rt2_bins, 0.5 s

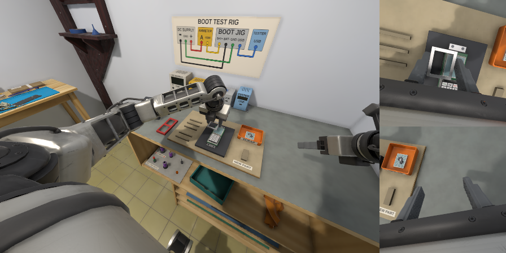R 546 -162 121, 57 31 -76, 47 -88 0, 70. L 549 180 69, 36 3 -93, 6 -100 -1, 45. Base. Camera 112 44 436, 64 39 -66, 52 -85 0

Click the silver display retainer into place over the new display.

0 128 128 128 128 128 128 92 126 108 121 128 128 128 175 128 128 128
